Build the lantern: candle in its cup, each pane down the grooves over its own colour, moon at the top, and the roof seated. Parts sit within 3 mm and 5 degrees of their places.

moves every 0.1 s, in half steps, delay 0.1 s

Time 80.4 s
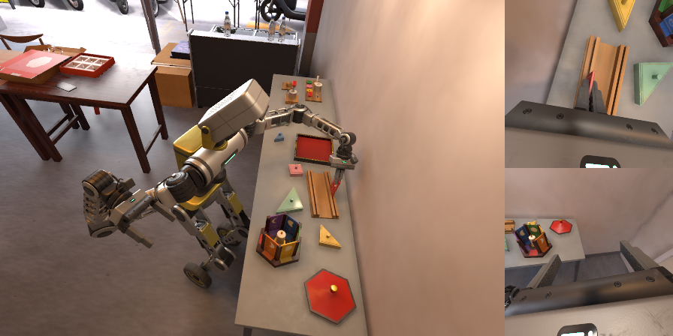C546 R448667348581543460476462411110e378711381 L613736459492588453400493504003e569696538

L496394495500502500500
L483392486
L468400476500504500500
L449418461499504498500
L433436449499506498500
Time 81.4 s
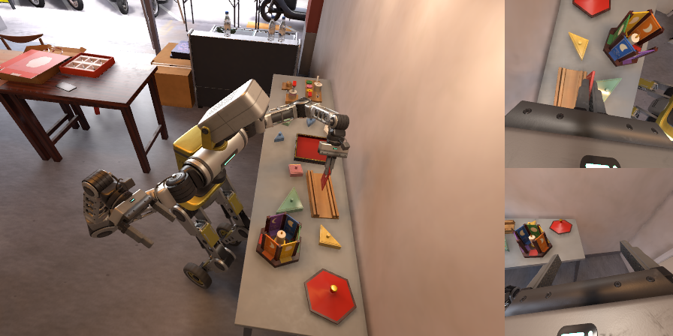C546 R447667348581543460476462411110e378711381 L584705437491588454401496511003e573683528

L411506433499506498500
L411506433499506498500
L411504433498506499500
L411506433498506499500e506480438
L412506435499504498500e502474430
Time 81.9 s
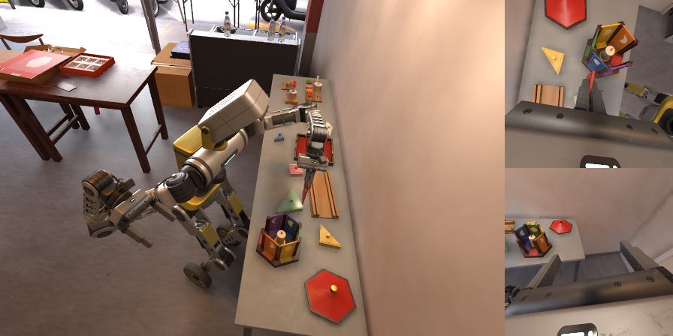C546 R448667348581543460476462411110e378710381 L560706419490588453401497517003e575679513

L412504435499504498500
L411504433499506498500
L411506433499506498500
L411504433499504498500
L411504433499504498500
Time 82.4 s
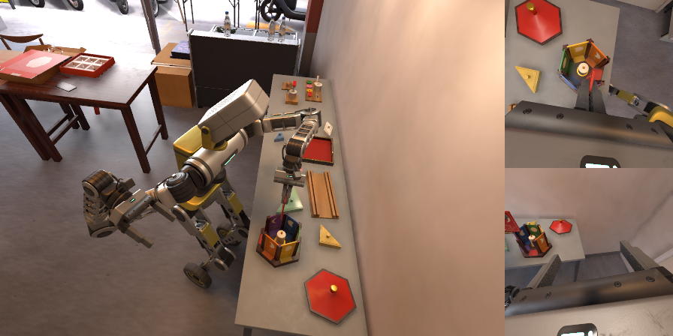C546 R448667348581543460476462411110e378711381 L536708401490588454402499521003e573673490

L417504437498506499500
L449504461
hold
L500498500
hold
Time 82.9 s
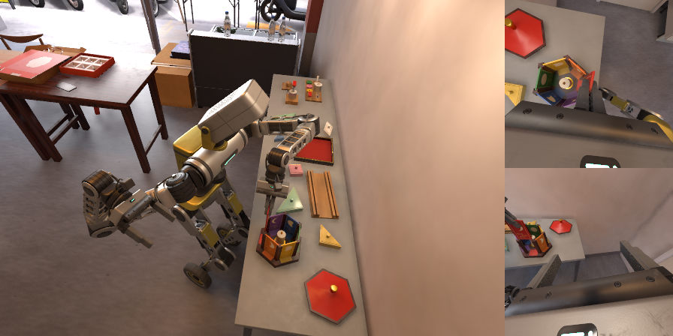C546 R448667348581543460476462411110e378711381 L525708393489588453403500523003e569671479

L500502500
L502508501502500499500
L502514501
L500518500
L500518500
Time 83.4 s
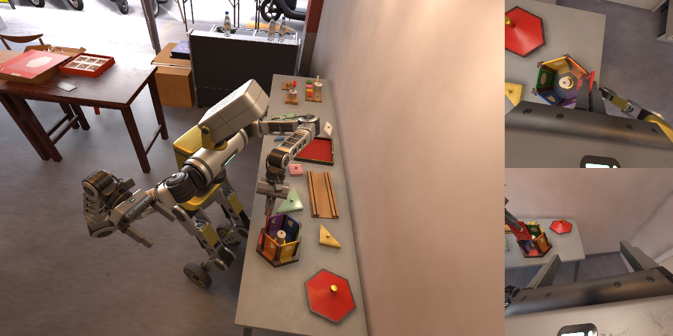C546 R448667348581543460476462411110e378711381 L525711393489588454403500523003e569672478

L501512502
hold
hold
hold
L500534500e502508499
L500566500
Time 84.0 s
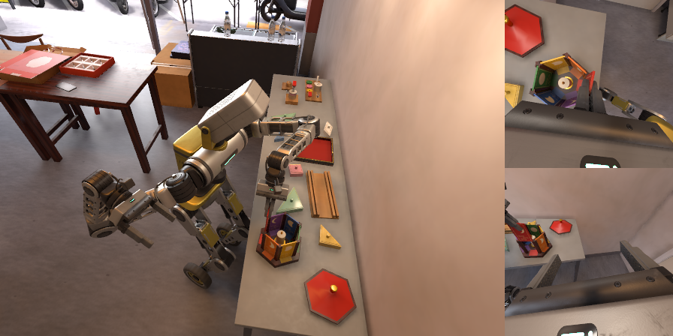C546 R447667348581543460476462411110e378711381 L525713393489588454403500523003e570673479

L500580500
L500578500502500499500
L500580500
L500576500
L501556502
